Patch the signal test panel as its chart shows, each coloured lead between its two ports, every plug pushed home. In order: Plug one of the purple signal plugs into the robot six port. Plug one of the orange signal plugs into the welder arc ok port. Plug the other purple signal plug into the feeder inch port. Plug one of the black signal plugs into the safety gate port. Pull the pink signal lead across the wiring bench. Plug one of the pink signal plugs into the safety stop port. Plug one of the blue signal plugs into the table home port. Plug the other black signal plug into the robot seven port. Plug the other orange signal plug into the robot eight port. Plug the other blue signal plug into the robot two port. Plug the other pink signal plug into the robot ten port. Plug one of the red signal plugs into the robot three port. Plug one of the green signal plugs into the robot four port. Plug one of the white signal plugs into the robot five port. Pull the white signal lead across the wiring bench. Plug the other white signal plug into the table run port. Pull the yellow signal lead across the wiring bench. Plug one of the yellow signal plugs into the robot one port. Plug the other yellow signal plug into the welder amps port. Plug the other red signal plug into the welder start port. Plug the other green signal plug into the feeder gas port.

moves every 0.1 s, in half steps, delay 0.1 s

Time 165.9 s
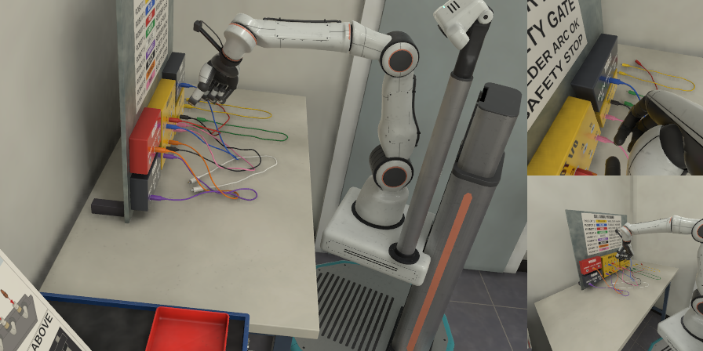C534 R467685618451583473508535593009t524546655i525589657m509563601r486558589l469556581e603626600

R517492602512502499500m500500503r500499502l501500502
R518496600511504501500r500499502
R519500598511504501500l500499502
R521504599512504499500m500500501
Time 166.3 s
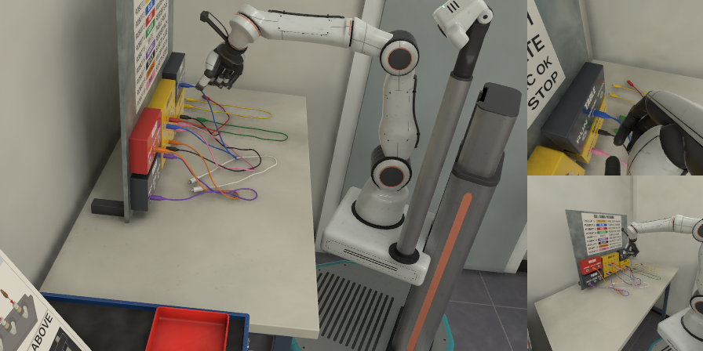C534 R470683640451585481509527596008t524546654i525588657m509562605r486558593l470556584e605626602

R520514596513504500500
R521524595515506501500l501500500
R519542585515506501500
R517560575518506500500
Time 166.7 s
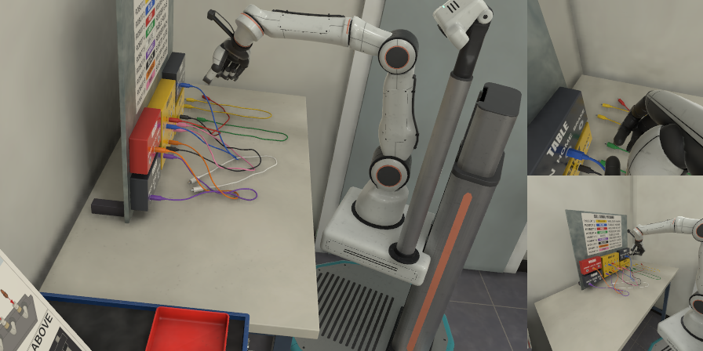C534 R475687662451586489511519598008t525546654i525588657m509562605r486557593l469555585e605626604

R513578555518506500500
R508588537517506502500
R506600525517506502500
R500600513515504501500
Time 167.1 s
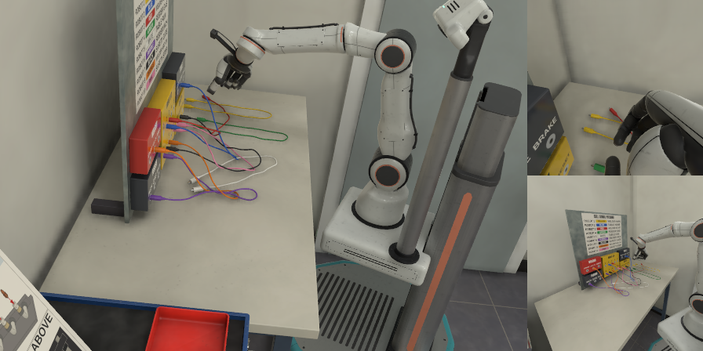C534 R477703676451587501515507599008t525546654i525588657m509562605r486557593l470555585e603627606

R491600496509504500500
R483590476504502500500
R482560451
R482526433
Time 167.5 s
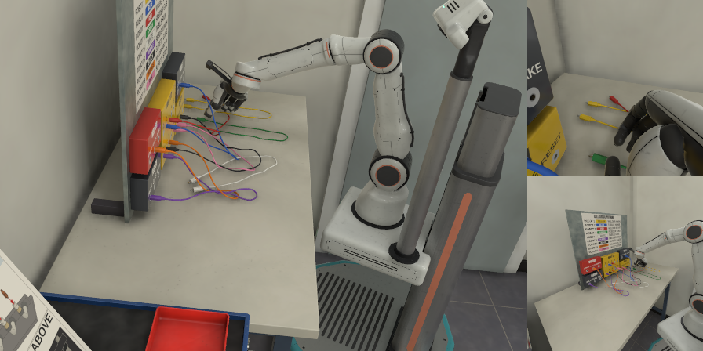C534 R475724676451587508516500599008t525546654i525588657m509562605r486557593l470555585e595629607

R485504439
R491502455
R496500476500500500500
hold
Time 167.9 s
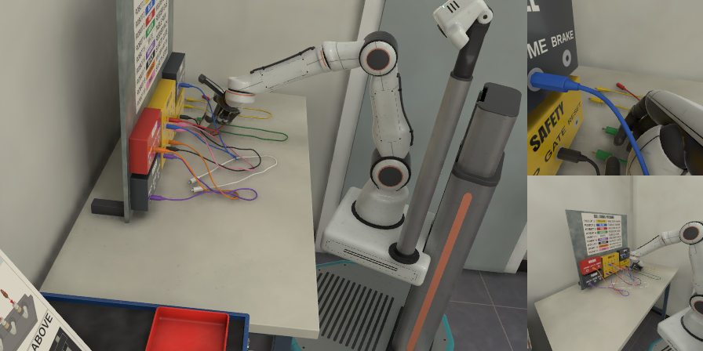C534 R472728663451587509517499599008t525546654i525588657m509562605r486557593l470555585e592629605

hold
hold
Rt500500501
R499500502
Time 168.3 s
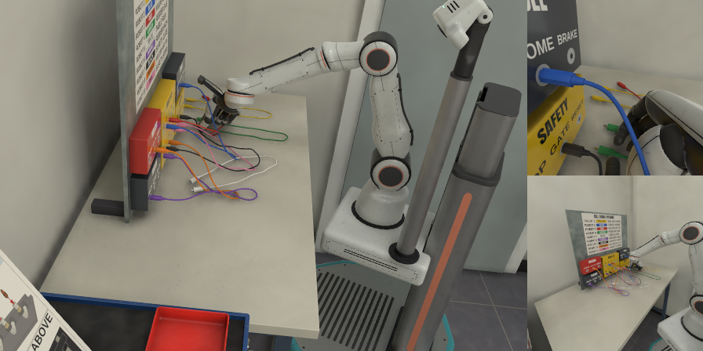C534 R471728662451587509517499599008t525546654i525588657m509562605r486557593l470555585e592629605

R498504504499498502500
R496506505497496501500
R496506505
R496506505500498500500
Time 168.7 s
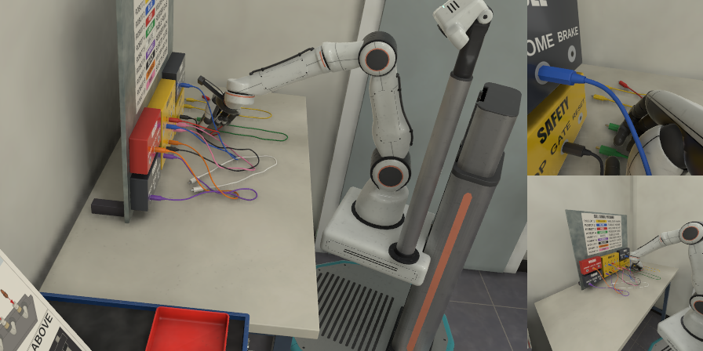C534 R470729663451587507515500599008t524546655i525588657m509562605r486557593l470555585e592629605

R497506501
R498508499500498500500
R499508497t499499499
R499508497
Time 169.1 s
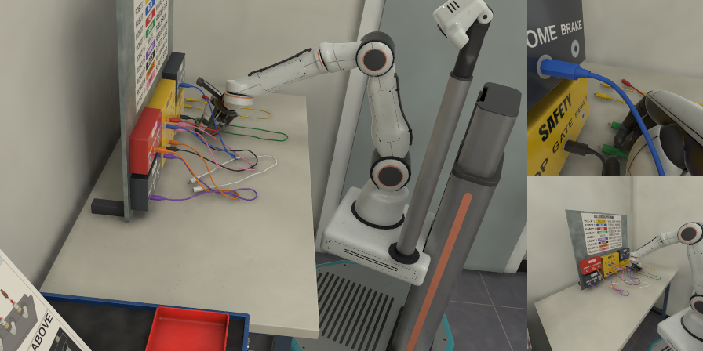C534 R469731663451587506514500599008t524546655i525588657m509562605r486557593l470555585e590630606

R499506497
R501506498
R503506499
R502504501t501500500
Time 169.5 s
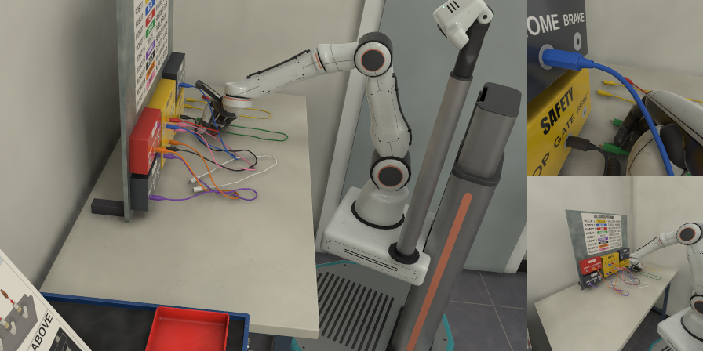C534 R469733663451587506514500599009t524545654i525588657m509562605r486557593l470555585e589630606

R502498501
hold
Rt500501501
Ri500499500
hold
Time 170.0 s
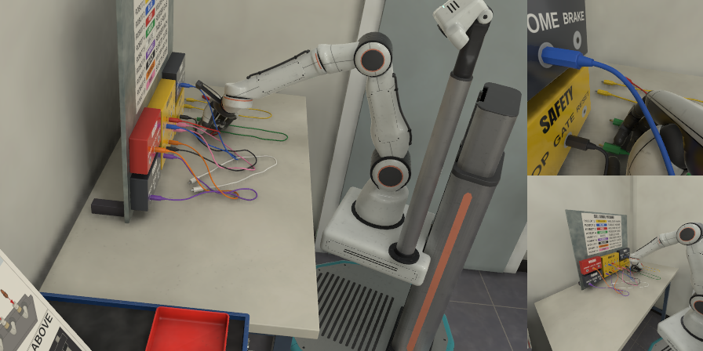C534 R469733663451587506514500599008t524546655i525588657m509562605r486557593l470555585e589630606

hold
hold
Rt500501500i500498500
R502500501t500504500i501495500
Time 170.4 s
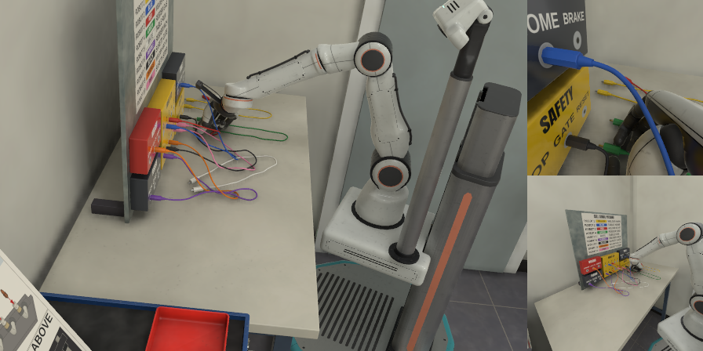C534 R469733663451587506514500599007t524546655i525588657m509562605r486557593l470555585e589630606

R502502501i501495500
Rt500504500i501495500
R503502499t500503500i500495500
Ri500495500
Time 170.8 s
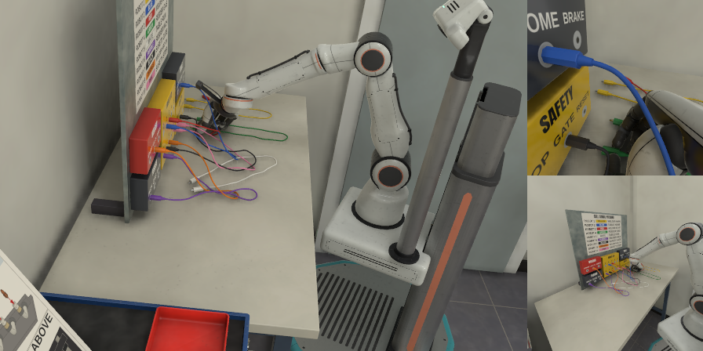C534 R469733663451587506514501599001t525550655i526582657m509562605r486557593l470555585e589630606

Rt500502498i500497498
R502502501t500508496i501491495m500500496r500500497l500501497
R508490506t501514493i503486492m500499495r500500496l501500496
R519476516t501515494i503485493m500500495r500500496l501501496
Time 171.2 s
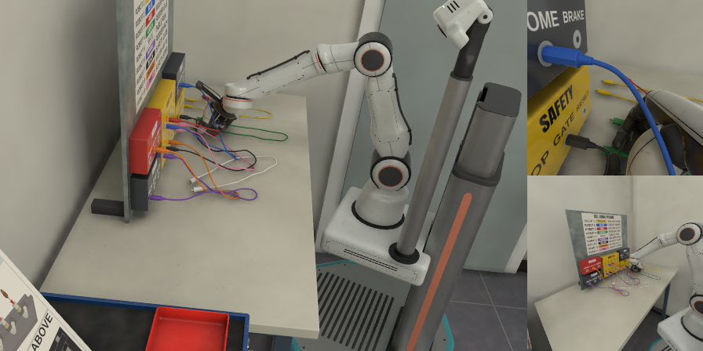C534 R469733663451587506514500599000t525551654i526579656m509562603r486557592l470556583e589630606

R532470535499500502500t501511495i502490495m500500495r500500496l501501496
R539466548497500501500t500507497i500494497m500500496r500501496l501501496
R530438535494500499500m500500496r500501496l500501497
R516406512489498499500t501509496i502492496m500500496r500501496l500501497
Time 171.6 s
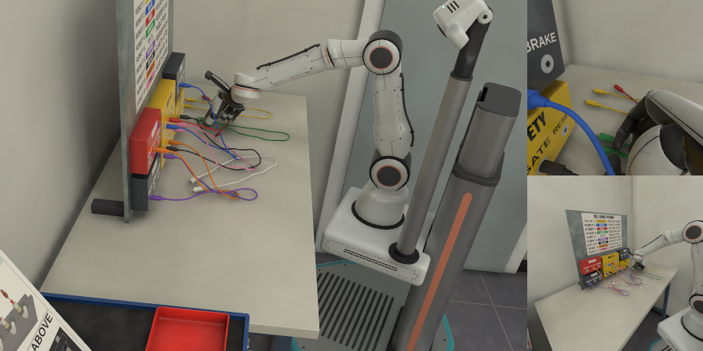C534 R476726671450587505514502599000t524551655i526579656m509562597r486558586l470557578e595628606

R507392495487498500500t501510496i502490496m500500496r500501496l500501497
R503394486487498500500t501512495i502489495m500500496r500501496l500501497
R497396474485498499500t502513494i502488494m500501497l500501497
R494398462483498498500t502515493i502487492m500501497r499502498l500501498
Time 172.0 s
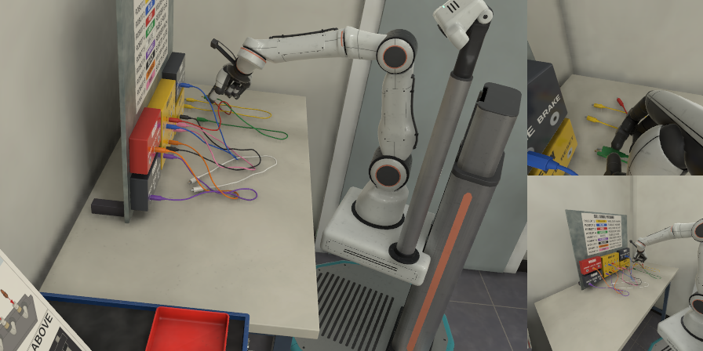C534 R477703668450586496512512599000t524551655i526579657m509562591r486559581l469558574e604626605

R493412441483498498500i503486492m500502498
R491428422485496499500i503486492r499502499
R489454408485496499500
R487474400485498499500
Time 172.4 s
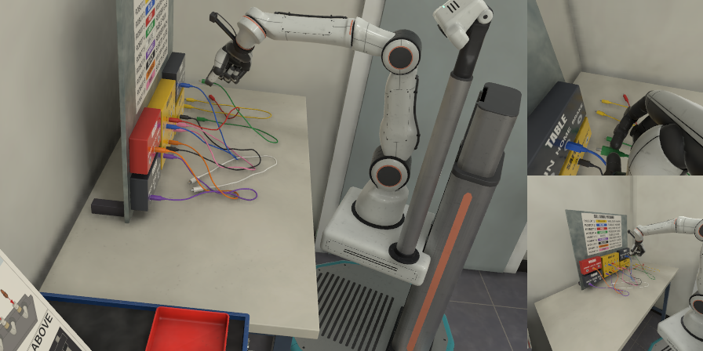C534 R475686654450586486511523597000t525551655i528578657m509564589r485561580l469559572e607626603

R487490395487498500500
R488498392487496500500
R488508392487496500500
R487516398485498499500
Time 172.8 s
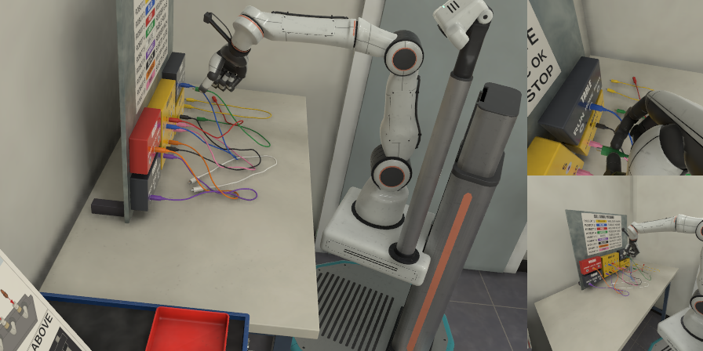C534 R472684631450584477510532594000t525551655i528578657m509564589r485561580l469559572e607626601

R483536421486498497500
R477552447487496498500
R476554472
R478542489
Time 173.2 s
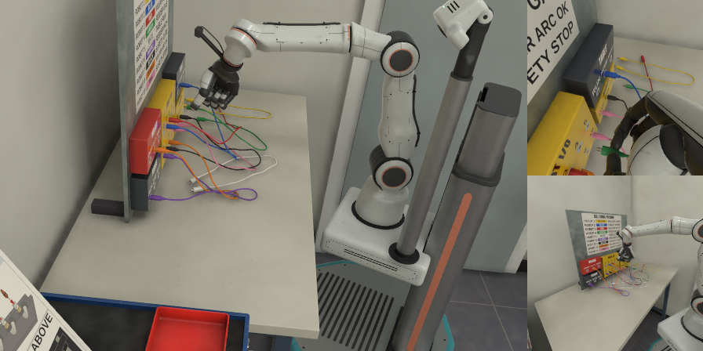C534 R467693615452582470509539591000t525551655i528578657m509564589r485561580l469559572e604626600

R489522499497500501500
hold
R502498501
Rt502511495i500490495
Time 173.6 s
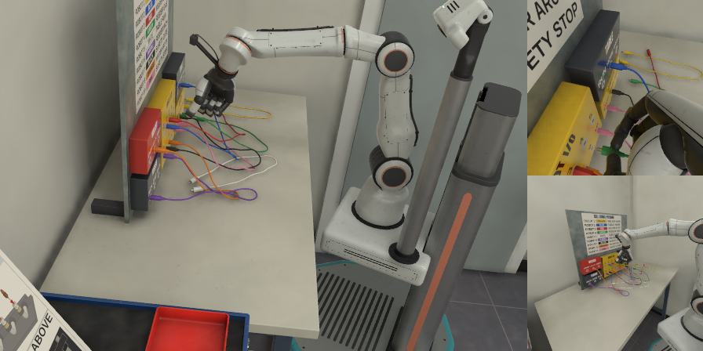C534 R465697615451582469509541591000t525551655i528578657m509564589r485561580l469559572e600627600

Rt501507496i499494497m500500499r500501499
hold
hold
Rm500500501
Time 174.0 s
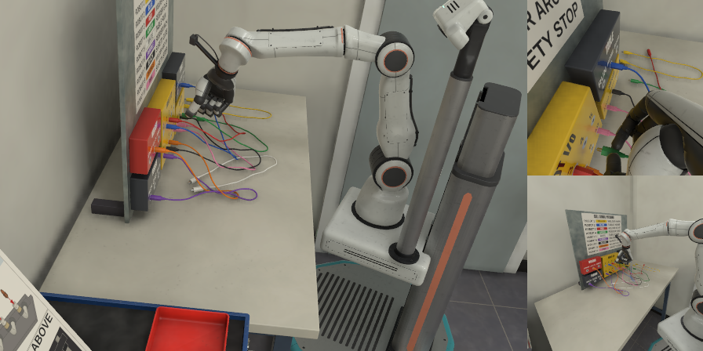C534 R465697615451582469509541591000t525551655i526579657m509564588r486562579l469559572e600627600

R497498501
R489498504500502500500
R484498506500504500500
R485498504
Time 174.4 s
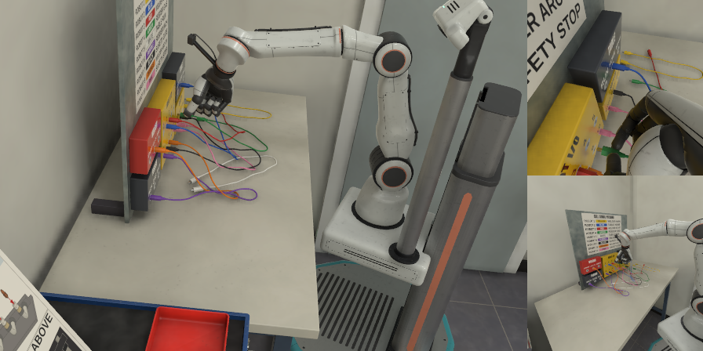C534 R463697615451582469510540591000t525551655i526579657m509564589r486562579l469559572e599627600

R486498502500502500500
R486500502
R488498501
R493498501
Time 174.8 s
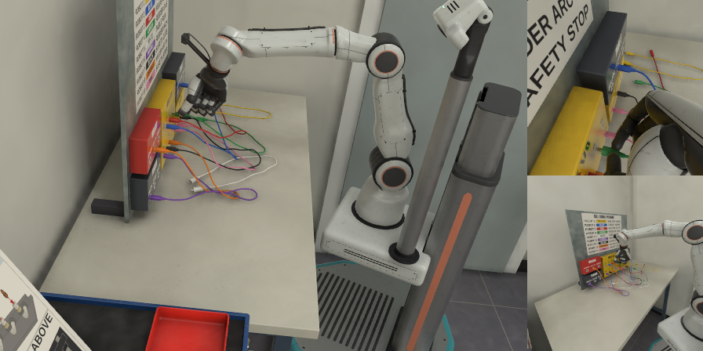C534 R459697615451582470511540591000t525551654i526579657m509564589r486562579l469559572e595628600

R495496502
Rt502508497
Rt502509496i502491495
Rt502511496i502490495
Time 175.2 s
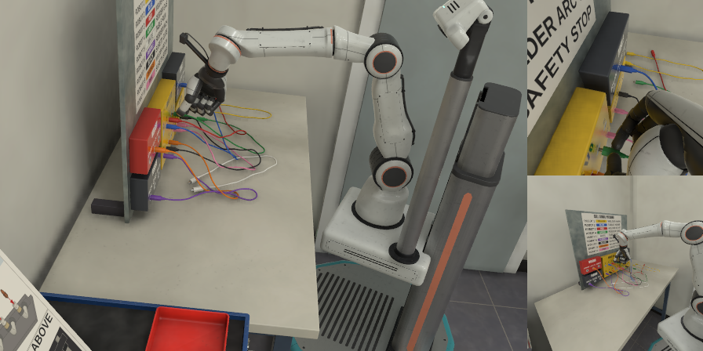C534 R458697616451582470511540591000t524551654i526579657m509564589r486562579l469559572e593629600

Rt502512495i502489494
Rt503519491i503483490r500499500
R498498499t504523488i504479487
R496496498i502478486
